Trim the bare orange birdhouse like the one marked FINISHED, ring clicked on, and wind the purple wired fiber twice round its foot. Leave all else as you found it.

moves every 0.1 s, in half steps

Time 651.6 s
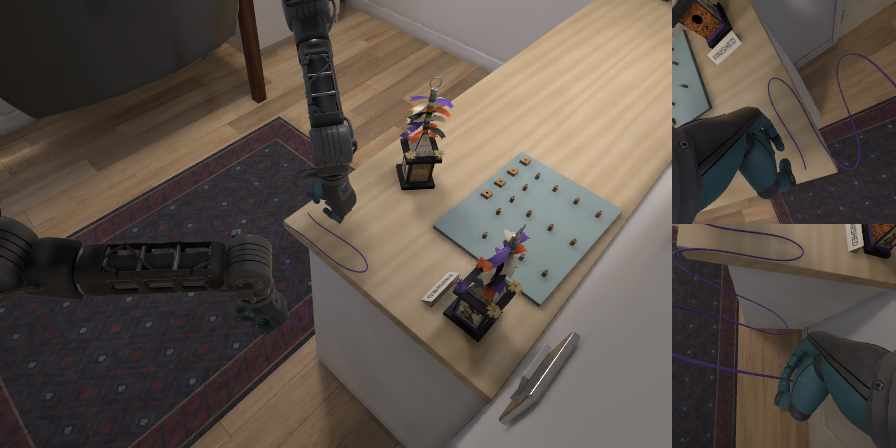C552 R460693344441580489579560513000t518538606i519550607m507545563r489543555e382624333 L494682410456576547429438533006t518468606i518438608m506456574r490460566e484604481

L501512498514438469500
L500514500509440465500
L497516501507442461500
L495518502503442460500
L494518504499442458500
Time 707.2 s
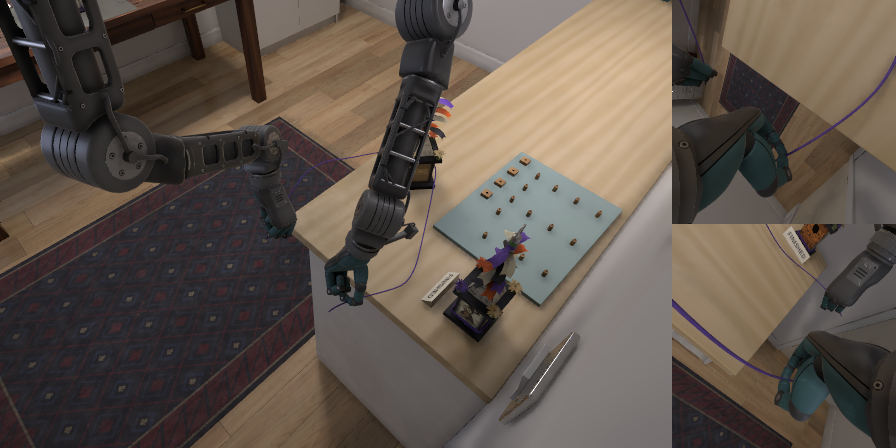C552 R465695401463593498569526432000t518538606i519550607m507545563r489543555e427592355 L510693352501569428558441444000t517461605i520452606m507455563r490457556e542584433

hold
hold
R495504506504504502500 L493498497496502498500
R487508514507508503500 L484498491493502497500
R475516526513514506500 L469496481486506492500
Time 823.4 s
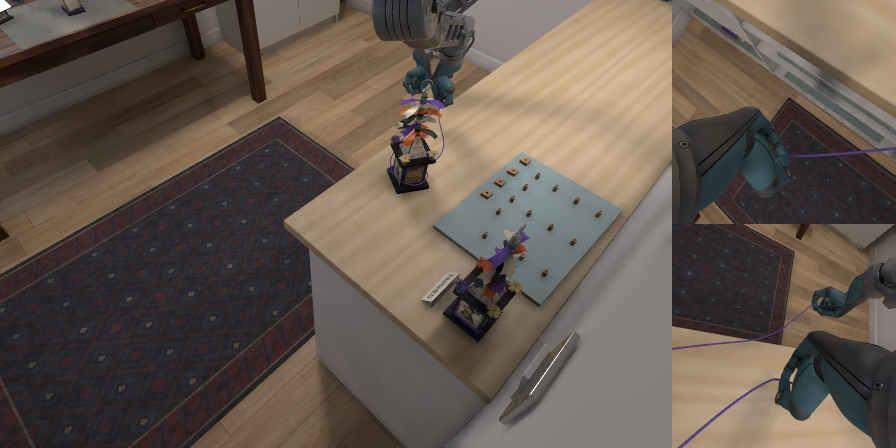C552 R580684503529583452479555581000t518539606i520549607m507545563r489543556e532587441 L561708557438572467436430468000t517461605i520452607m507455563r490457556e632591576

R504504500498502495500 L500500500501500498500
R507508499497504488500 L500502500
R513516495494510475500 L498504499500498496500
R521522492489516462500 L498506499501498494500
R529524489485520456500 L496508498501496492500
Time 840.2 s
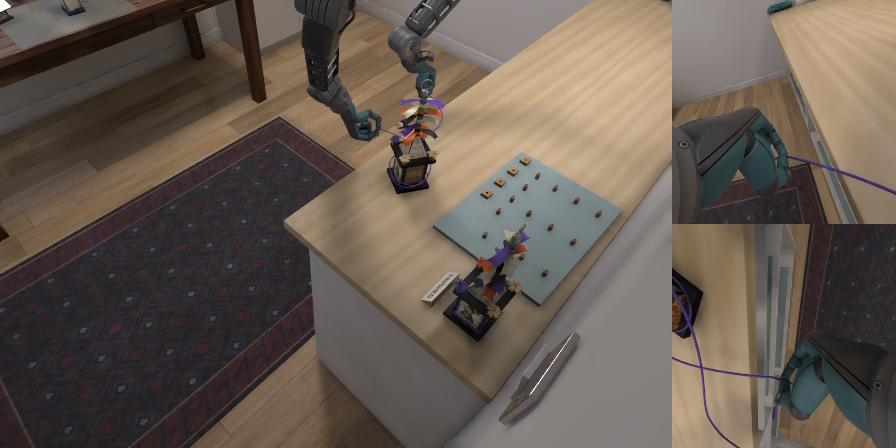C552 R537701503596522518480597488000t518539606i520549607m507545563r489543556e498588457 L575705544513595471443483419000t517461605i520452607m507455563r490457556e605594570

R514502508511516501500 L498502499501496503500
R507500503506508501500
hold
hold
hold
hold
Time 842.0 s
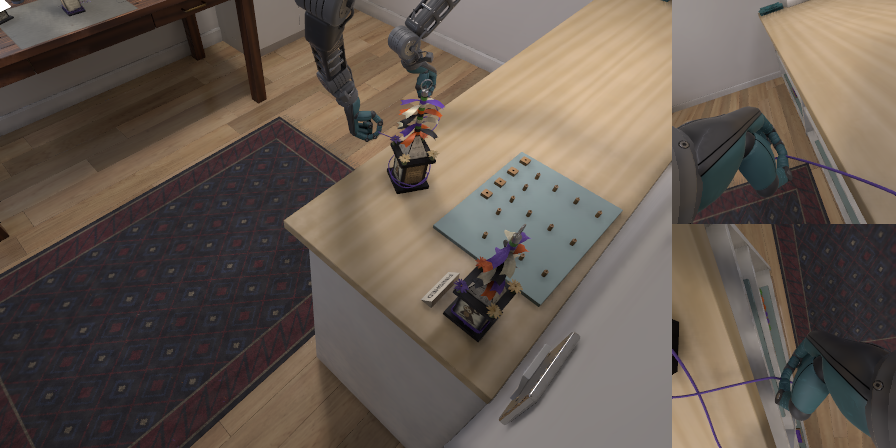C552 R536705502592537488462592496000t518539606i520549607m507545563r489543556e497589465 L576706546511595470436483425000t517461605i520452607m507455563r490457556e606594571

R475526488493542539500 L512508512497528497500
R470522484494536541500 L514508508497528497500
R463518479493530541500 L515504507495528496500
R464514477493524539500 L515502507495528496500
R464508473494516537500 L515500505496526494500
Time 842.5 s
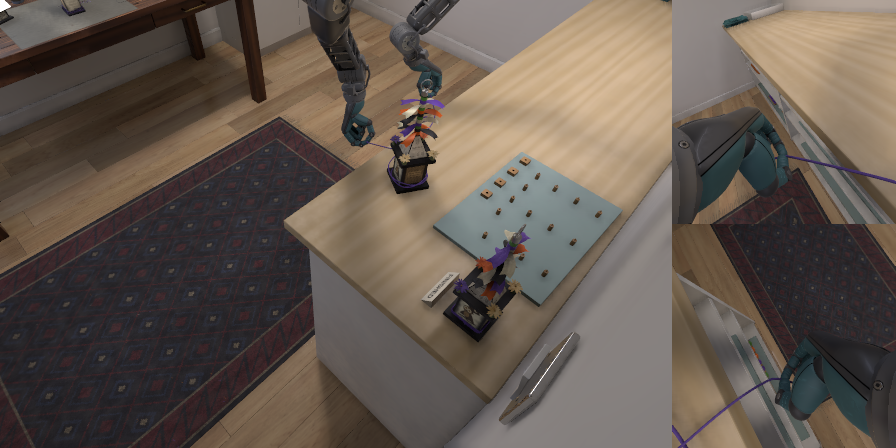C552 R527712496565564459432573507000t518539606i520549607m507545563r489543556e497589471 L579708549505593465418484445000t517461605i520452607m507455563r490457556e608594572

R463504470493508534500 L516498499497524492500
R461500465490498531500 L517496497498524490500
R463498466489492528500 L519492498499522488500
R467496461486486526500 L522488495497518488500
R468494459485480524500 L521488492497516488500
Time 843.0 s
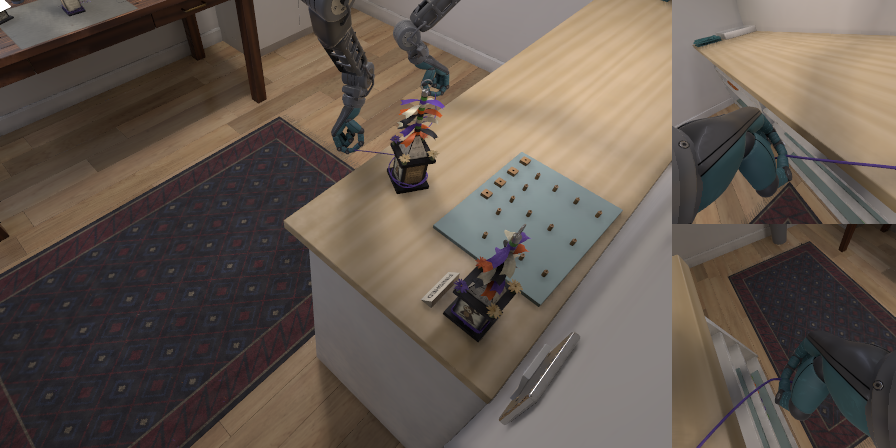C552 R516712487546576454414551499000t518539606i520549607m507545563r489543556e497589469 L584706548506592462407491464000t517461605i520452607m507455563r490457556e611594573

R471494458485476519500 L523486493498514486500
R471494454483474519500 L521486492497514483500
R473492453482470516500 L523486493496512485500
R477492454483468514500 L523486493496510485500
R480492451485466513500 L523488493496508485500
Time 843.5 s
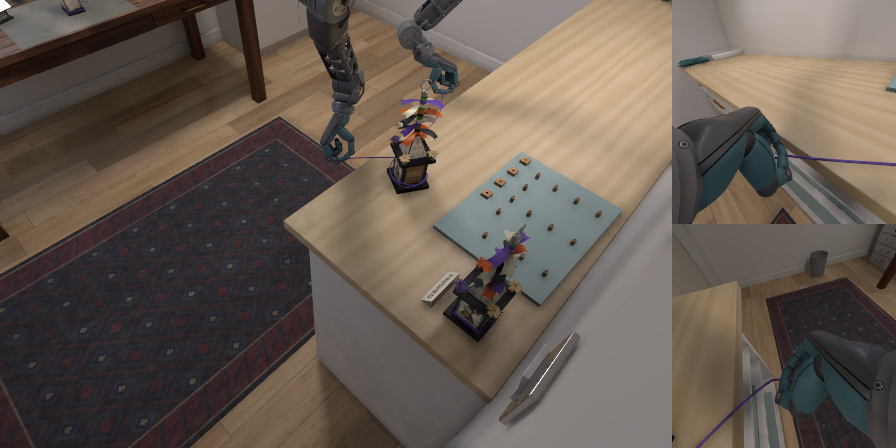C552 R509711475546576454411534469000t518539606i520549607m507545563r489543556e497589467 L591702546514590458403503475000t517461605i520452607m507455563r490457556e613594573

R483490451485464513500 L519490491493506486500
R484486449488460512500 L518492490492504488500
R488486449490458513500 L517494492493502490500
R493482448492454514500 L517496492493500492500
R496478450492450514500e490484449 L517498492493498492500
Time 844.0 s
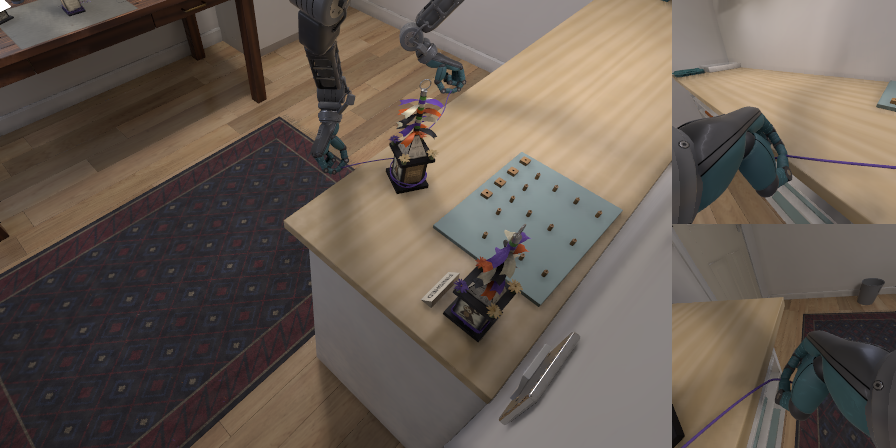C552 R506707462552578465427519435000t518539606i520549607m507545563r489543556e494587460 L596700543521585452403512478000t517461605i520452607m507455563r490457556e613594572

R498476451493446516500 L511498494492498494500
R503474451493444516500 L511498494492498494500
R505474454492444514500 L512500497494498495500
R506476457492444512500 L508500497495498496500
R508482462491446509500 L505500498495498498500
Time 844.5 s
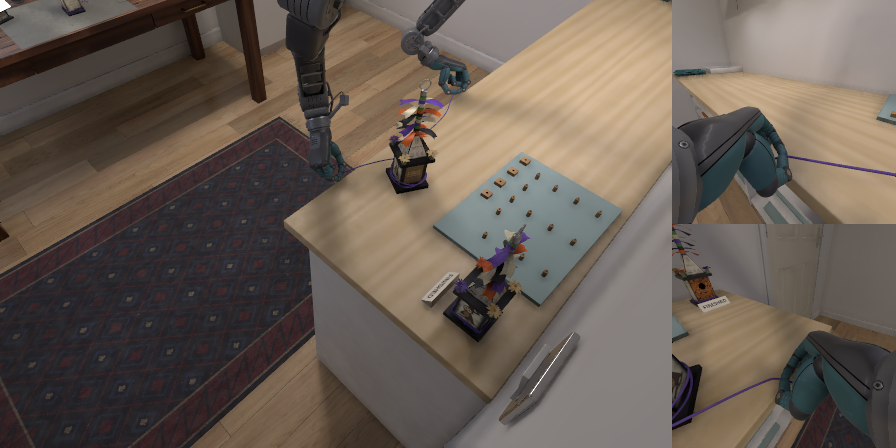C552 R506701450553584486467506406000t518539606i520549607m507545563r489543556e491581445 L599700542526581447404515476000t517461605i520452607m507455563r490457556e610594570

R509486467492454507500 L503500497
R508490477496468505500 L504500500498500499500
R505494485497480503500
hold
hold
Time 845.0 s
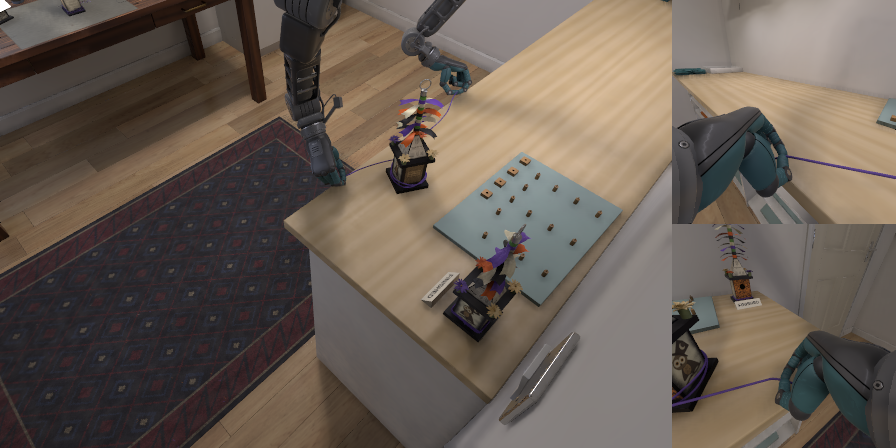C552 R508699445552586497493500400000t518539606i520549607m507545563r489543556e491578439 L600700541527580446404516475000t517461605i520452607m507455563r490457556e609594570

hold
hold
R499502497503494499500 L497500501500502500500
R501502494504486500500 L497500503499504502500
R504504486506472501500 L494502504500510504500
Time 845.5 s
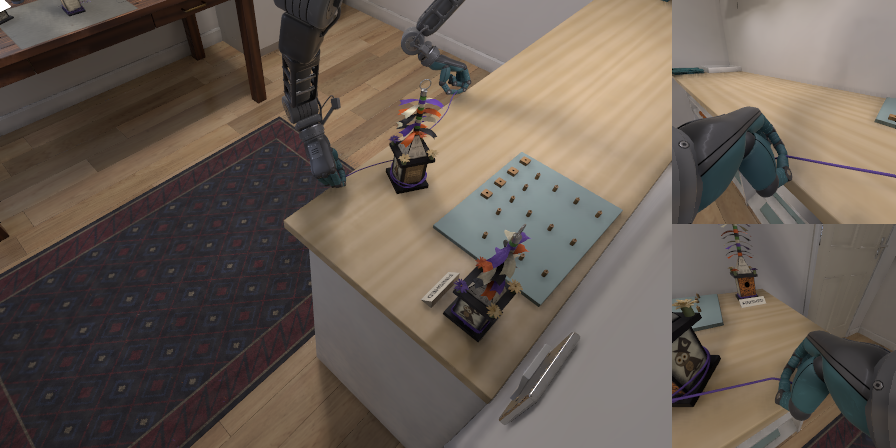C552 R508699444552585502500503400000t518539606i520549607m507545563r489543556e491577438 L599700542525580445404515477000t517461605i520452607m507455563r490457556e610594571

R508506482510460502500 L492502507501514507500
R510508474512452503500e503482469 L489502510502514510500
R511506470509448504500e499480469 L485504513502514510500
R514506469506448505500e500480471 L481504513503512508500
R518504471504450506500e503484475 L477504516504510506500
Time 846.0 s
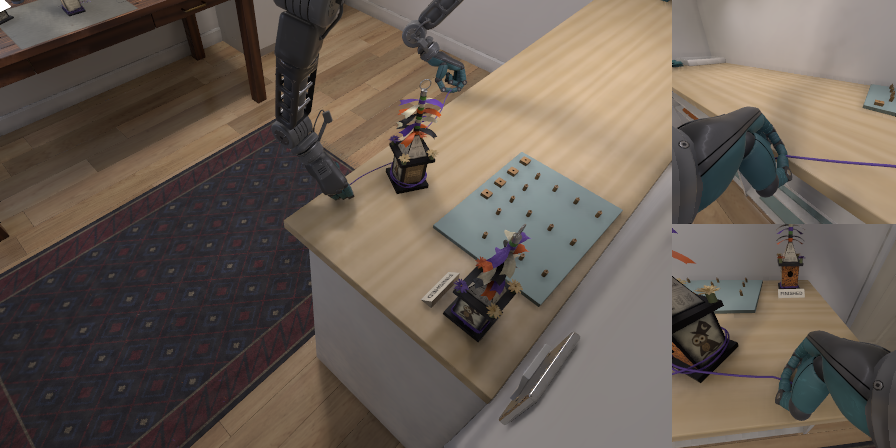C552 R511701439541586530543511411000t518539606i520549607m507545563r489543556e491573430 L595701545512583445401507489000t517461605i520452607m507455563r490457556e615594574

R520502472500454504500e505486478 L478506514504506506500
R521500472496458505500 L478508514506504505500
R522500475494462504500 L476508513507502503500
R523498478492466503500e509490484 L475506513507500503500
R523500479490468502500e506492487 L475508513507500503500
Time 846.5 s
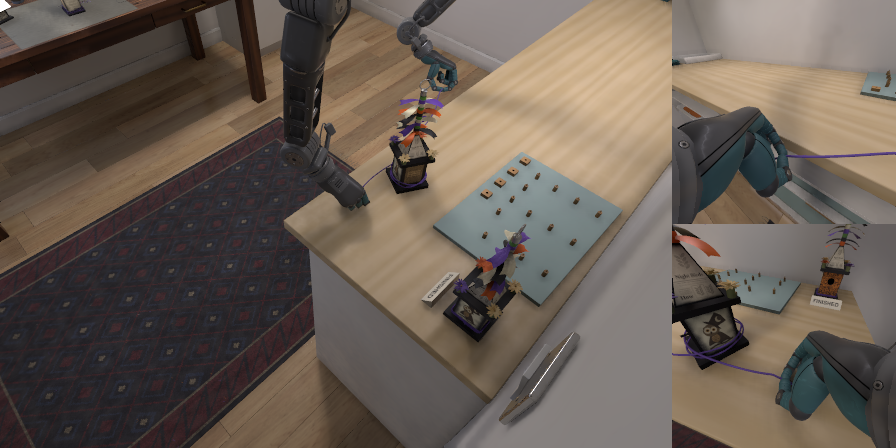C552 R517701432525589538572509431000t517539606i520549607m507545563r489543556e494570425 L588703549508586449400504492000t517461605i520452607m507455563r490457556e611593575

R524500480488468503500e511492485 L476510513507500503500
R529500480487468500500e510494487 L476510513507500503500
R528498482487470500500e507494490 L475508513509498504500
R525498485487470500500e509496491 L475508513510498502500
R527498484487472499500e513496491 L475510513508498501500
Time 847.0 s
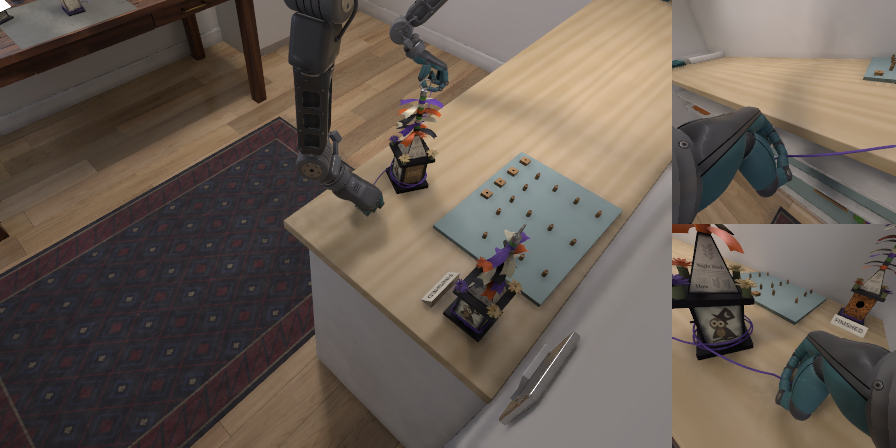C552 R523701427514594532589502454000t517539606i520549607m507545563r489543556e496568422 L582705552506590456400502491000t517461605i520452607m507455563r490457556e605593574

R525500485490474498500 L478510514508500501500
R518500489492478499500 L484506517508500501500
R515500487494486499500e501500498 L494504517
R506500487496492500500 L497504516
R496500489 L500502513
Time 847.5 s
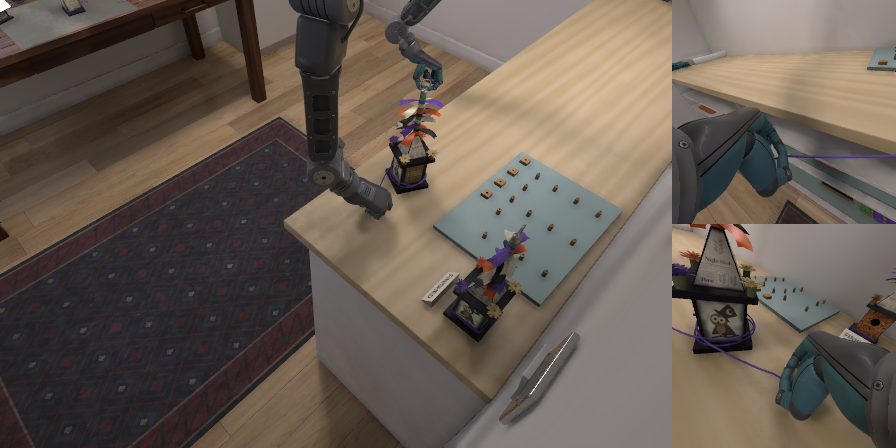C552 R527701424510595528595499467000t517539606i520549607m507545563r489543556e498568420 L579707557505592460400502491000t517461605i520452607m507455563r490457556e600592574

R498500490 L503500508
R498500495
hold
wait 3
R499498497 L501500503
R497498497 L502500505501500503500
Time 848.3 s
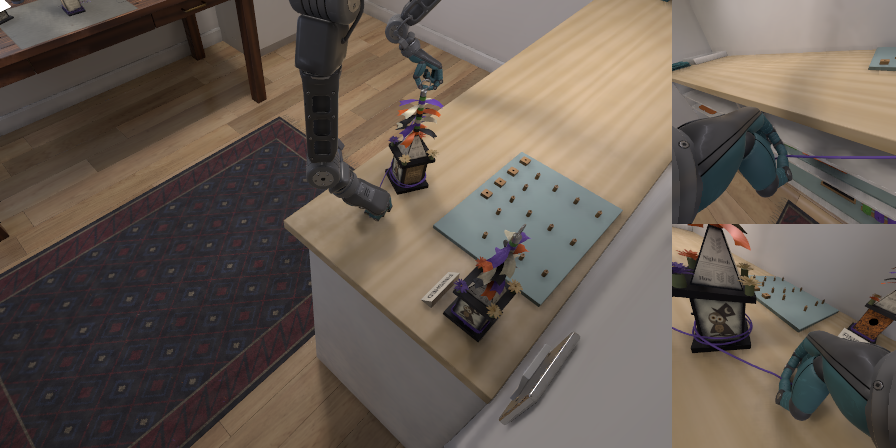C552 R526701423510595528595499467000t517539606i520549607m507545563r489543556e498568420 L579707558505592460400502491000t517461605i520452607m507455563r490457556e601592575

R498500495 L503500508
R499500493 L505500509
R499500493 L502500510
R496498494 L502500510
R496498494 L504498511
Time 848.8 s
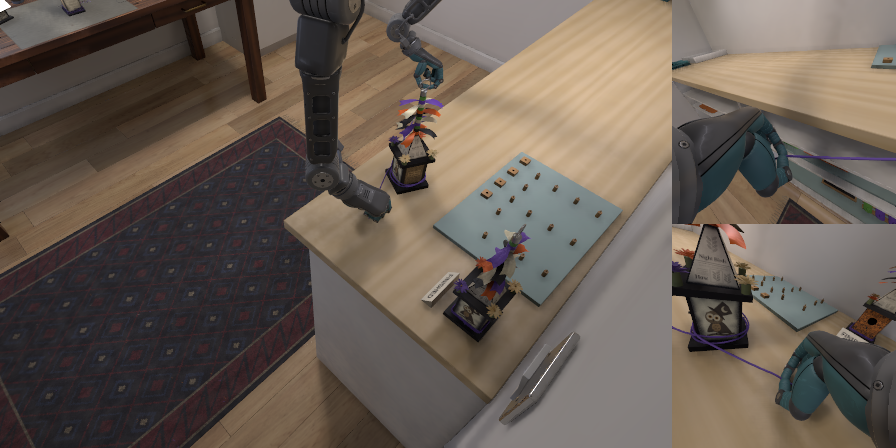C552 R526701422510595528595499467000t518539606i520549607m507545563r489543556e499568420 L580707559504592461400501491000t517461606i520452607m507455563r490457556e602592576

L503498508
R499500493 L502500505
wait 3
L502500505
hold
R498498495 L504500506
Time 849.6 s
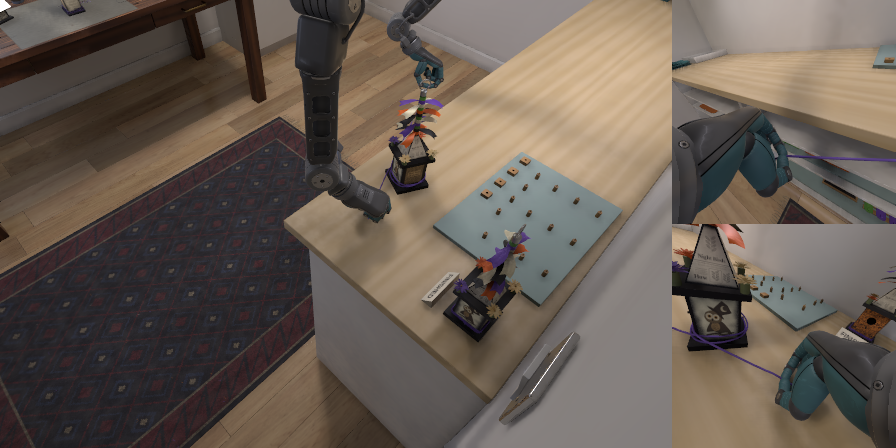C552 R526701421510595528595499467000t518539606i520549607m507545563r489543556e499568420 L580707560504592461400501491000t517461606i520452607m507455563r490457556e603592576

R497498492 L503500508498500499500
L505500509
R495500491 L504500511
R496500489 L506500511
L504500511
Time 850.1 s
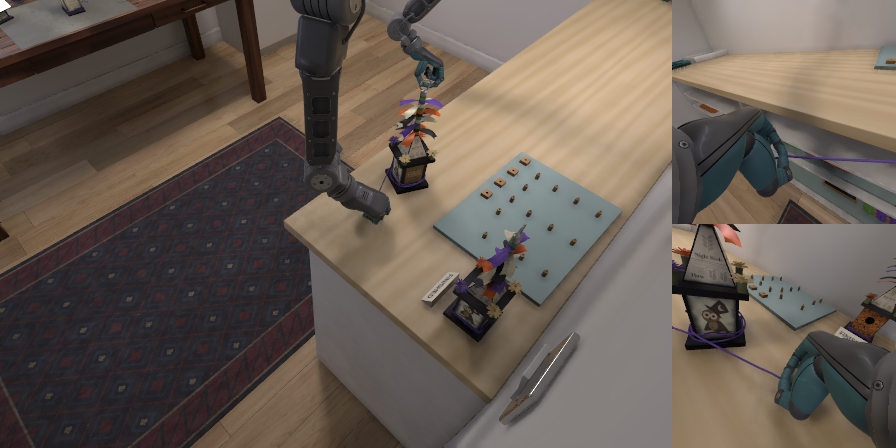C552 R525701420510595528595499467000t519539606i520549607m507545563r489543556e499568420 L580707561504591460400501491000t517461606i520452607m507455563r490457556e602592577

R497498492 L502500510t501491496
hold
hold
Li502507495
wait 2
L502498505
R498500495 L503494503
R499498497500504500500 L503490503498502499500
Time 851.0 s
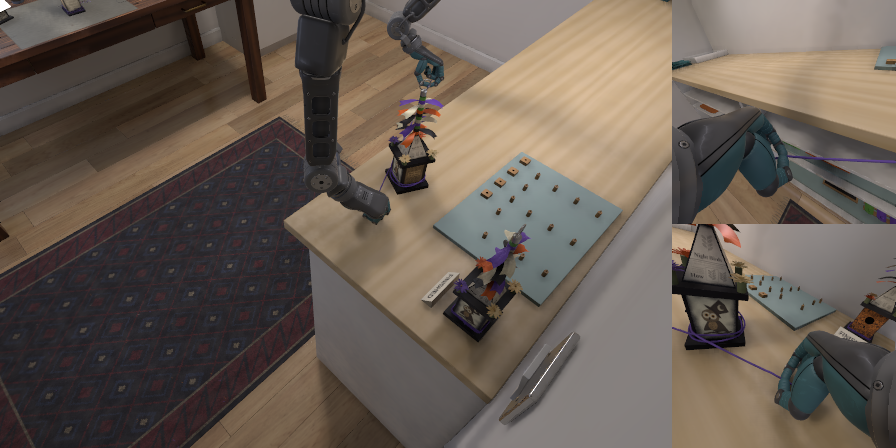C552 R525701420510595528594499467000t519539606i520549607m507545563r489543556e499568420 L581706561504591460400501491000t517461606i520452607m507455563r490457556e603592577

R500496500503508499500 L502488501496504498500
R497496503505514498500 L500484500494506499500
R497494507510520498500 L501480498489508499500
R498492510512526499500 L503478499487512499500
R497492507512530499500 L501478498485514500500
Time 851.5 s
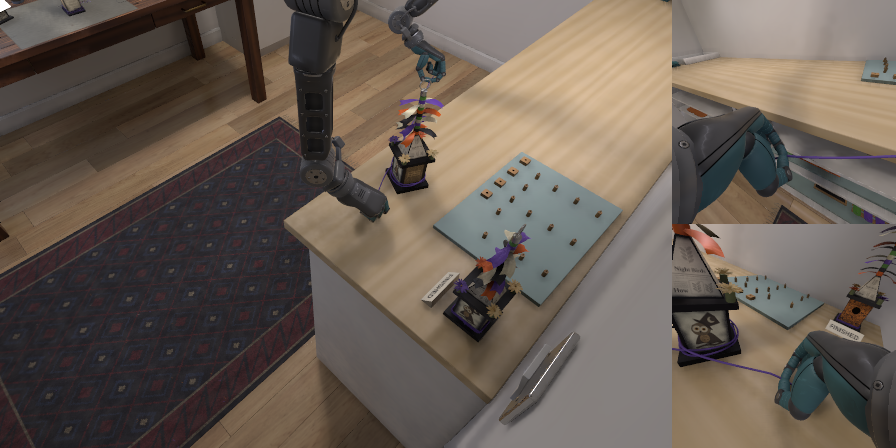C552 R525700422517593532587501451000t518539606i520549607m507545563r489543556e496567421 L581701560502588453400502499000t517461606i520452607m507455563r490457556e608592579

R499492508511530496500 L503480499485514500500
R498492510511530494500 L505480498487514500500
R496492509511528494500 L505480498487514500500
R496492509510528493500 L508480497487512500500
R498492510508528493500 L508480497487512500500
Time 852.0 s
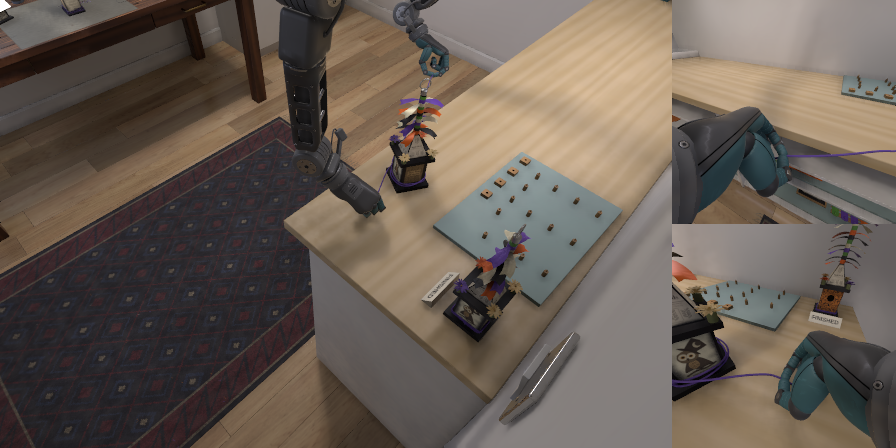C552 R525697424530589534571503430000t518539606i520549607m507545563r489543556e492567422 L582696559495582442401502510000t517461606i520452607m507455563r490457556e614592582

R495494511508528493500 L511480496487512500500
R497494507508526493500 L511482496487512500500
R496494509507524494500 L511482496486512502500e524496511
R496494509505522494500 L511484494488512503500e525494513
R495494511505522494500 L513484495490512502500e527494512
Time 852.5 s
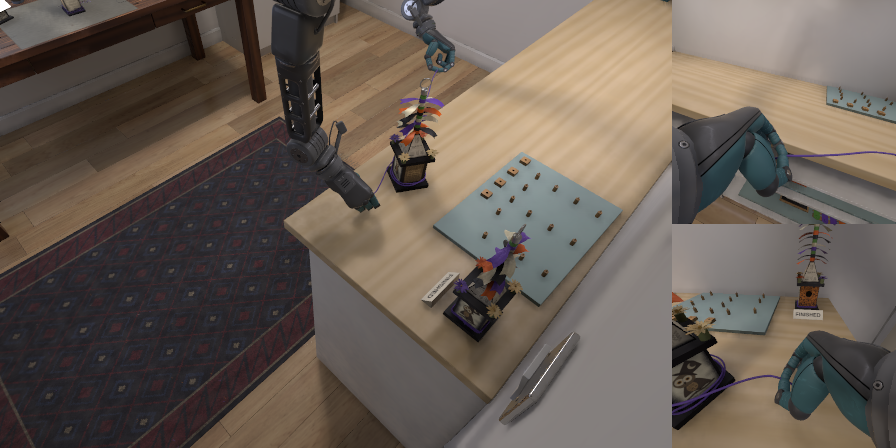C552 R524695426543585531554504416000t518539606i520549607m507545563r489543556e489567425 L585691558487574434402502521000t517461606i520452607m507455563r490457556e621591584

R495494511505520494500 L514484493490512502500e526494510
R494494508503516493500 L514486493490512502500e526494510
R494496508502512495500 L513488495491510500500e522494510
R497496507502508496500 L511490494493508501500e520494509
R496496505502506496500 L509492495495506502500e516494509
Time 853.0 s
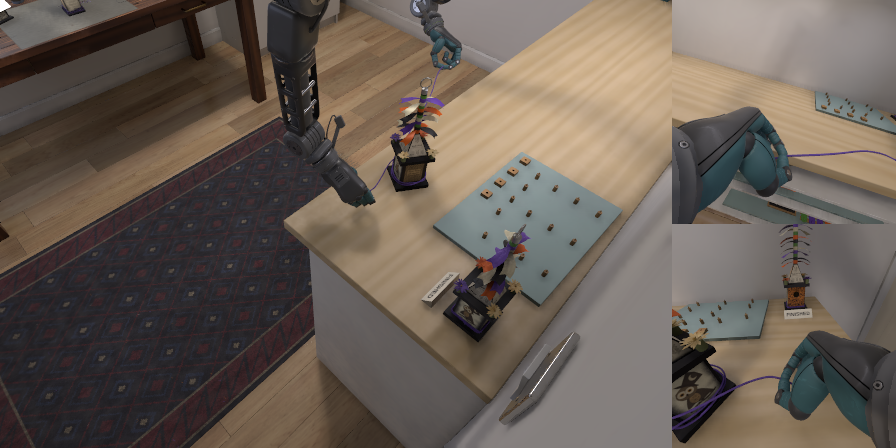C552 R523694429551581528543504410000t518539606i520549607m507545563r489543556e487567427 L588687556480569431405503530000t517461606i520452607m507455563r490457556e627589587

R497498503 L506496496e507496508
L502498501
hold
R500500500
L500500500498502499500
hold
